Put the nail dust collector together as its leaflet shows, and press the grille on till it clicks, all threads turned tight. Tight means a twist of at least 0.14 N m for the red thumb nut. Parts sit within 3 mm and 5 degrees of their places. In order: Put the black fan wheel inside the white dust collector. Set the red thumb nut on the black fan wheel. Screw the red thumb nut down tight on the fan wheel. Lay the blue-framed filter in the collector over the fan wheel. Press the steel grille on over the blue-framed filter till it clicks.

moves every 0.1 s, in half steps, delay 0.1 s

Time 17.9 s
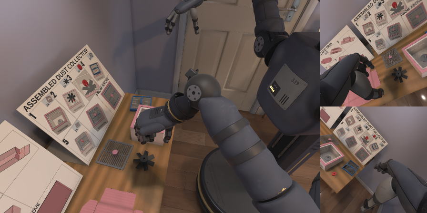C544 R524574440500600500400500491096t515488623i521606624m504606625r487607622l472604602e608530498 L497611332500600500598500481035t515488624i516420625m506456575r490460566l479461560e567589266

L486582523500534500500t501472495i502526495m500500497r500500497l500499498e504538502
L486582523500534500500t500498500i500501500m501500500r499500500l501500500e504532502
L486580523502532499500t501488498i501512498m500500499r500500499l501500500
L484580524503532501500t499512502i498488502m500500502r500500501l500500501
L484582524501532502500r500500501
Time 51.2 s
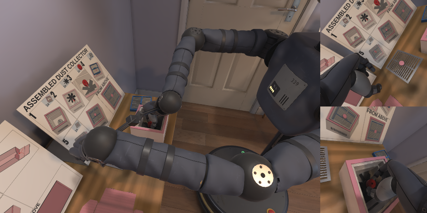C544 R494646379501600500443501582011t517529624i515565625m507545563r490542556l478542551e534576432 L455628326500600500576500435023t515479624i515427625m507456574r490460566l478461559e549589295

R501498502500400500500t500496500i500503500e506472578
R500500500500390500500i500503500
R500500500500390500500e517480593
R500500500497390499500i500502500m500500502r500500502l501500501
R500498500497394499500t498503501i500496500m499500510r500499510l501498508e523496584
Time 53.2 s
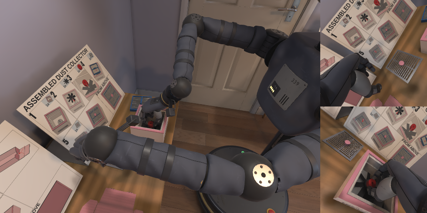C544 R495646378501600499408501539008t516531624i515565625m506544564r491541558l479541552e535573442 L456628326500600500576500435023t515479624i515427625m507456574r490460566l478461559e549589295

R502498503503596501500m500501499r499501499l500501499
R504498502503572501500i502486496e500518446
R504498502502530499500t500507498i501493498
R502498503500482500500t499500500i500501500m500499501r501499501l500499501
R502498503500438500500t500498500i500501500
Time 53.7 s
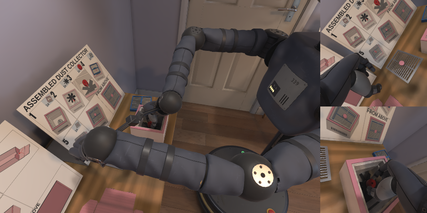C544 R494646378501600500446501584009t516531624i516566625m506545563r490542557l478542551e534576431 L455628326500600500576500435023t515479624i515427625m507456574r490460566l478461559e549589295

R502500503500408500500t499497500i500502500e504470572
R501500502500392500500t499496500i500503500
R500498500500388500500
R500498500498388501500t500497500m500500502r500500502l501500501e519486592
R501498502498388501500t500497500m500500506r499500504l501499504
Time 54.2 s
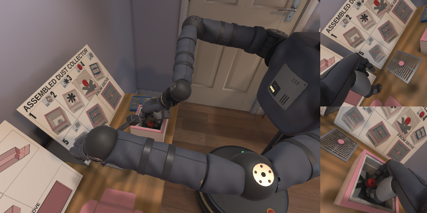C544 R495646379501600501403501523015t516526624i515569625m506544564r491540558l478541552e536572448 L456628326500600500576500435023t515479624i515427625m507456574r490460566l478461559e549589295

R503498501498398501500t499498500m500500506r499499504l500499503
R503500501498412501500t499498500m500500506e520488551
R500500500499420498500t499501500i499499500m500500506r500500505l500499504
R499498498499430498500t500504500i500496500m500500504e510488520
R499498498498440501500
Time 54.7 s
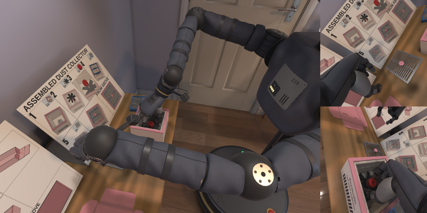C544 R495646379501600502425502434017t515524624i515570625m506543573r490540564l479539557e541568464 L456628326500600500576500435023t515479624i515427625m507456574r490460566l478461559e549589295

R498498501498460501500t500504500i500495500
R499498503498482501500t500503500i499500500
Ri500496499r500500499e501498502
Rt500507498i501491497m500500497r500500497l500501498
Ri501491498l501500497
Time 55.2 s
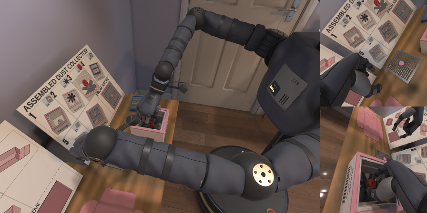C544 R495646379500600501443500418011t515529624i515567625m506543574r490540566l479539559e541569466 L456628326500600500576500435023t515479624i515427625m507456574r490460566l478461559e549589295

R500500500500502500500m500500497r500500497l501501497
R500500500500516500500m500500497r500500497l501501498
R501500502500538500500t501506499i501492498m500500497r500500497l500500498
R503500501502558499500m500500497r500500497l500500498e495502489
R501500502502574499500t501507499i501491498m500500497r500500497l500500498e491538494
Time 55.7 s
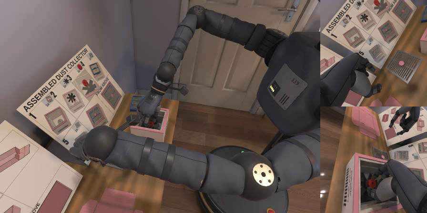C544 R495646379500600501429501430010t515530624i515566625m506543569r490540561l479540555e541568464 L456628326500600500576500435023t515479624i515427625m507456574r490460566l478461559e549589295

R501500502500584500500t501509498i501488497m500500497l500501498
R501500502500594500500t502510497i502486496m500500497r500501498l500501498
R500500500501604502500t501511496i502484495m500500497l500501498
R500500500501608502500t500513496i503483495m500501498r499501498e477508413
R501500502500608500500t499508498i501489497m500501498l500501499
